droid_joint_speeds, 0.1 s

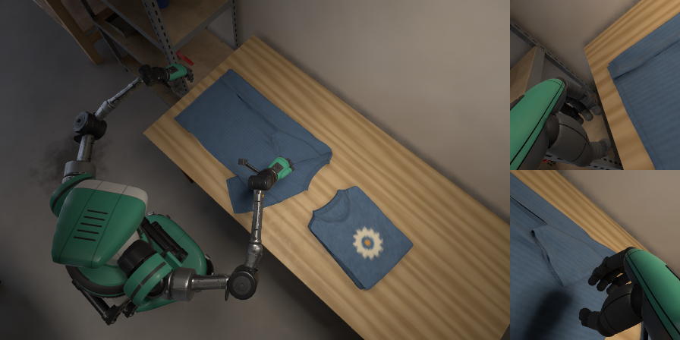R joints 118 53 -82 90 67 -69 40, 704 -247 917, 13 0 -99, 99 0 13, 33, tips 15 23 124, 21 71 126, 4 71 125, -13 72 121, -28 74 109. L joints 100 50 -55 79 60 -74 24, 731 318 916, 14 -1 -99, -99 -1 -14, 34, tips 15 -22 124, 21 -72 126, 4 -71 125, -13 -72 122, -28 -74 109. Torso joints 90. Base. Camera 361 -434 2077, 23 21 -95, 68 -74 0

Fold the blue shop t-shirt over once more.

[-0.04, 0.24, 0.05, 0.44, 0.02, -0.11, 0.13, 0.65, 0.000, 0.000, 0.000, 0.000, 0.000, 0.000, 0.000, 0.000, 0.000, 0.000, 0.000, 0.000, 0.000, 0.000, 0.000, -0.09, 0.13, 0.02, 0.29, 0.02, -0.10, 0.15, 0.64, 0.000, 0.000, 0.000, 0.000, 0.000, 0.000, 0.000, 0.000, 0.000, 0.000, 0.000, 0.000, 0.000, 0.000, 0.000, 0.000, 0.000, 0.000, 0.00]
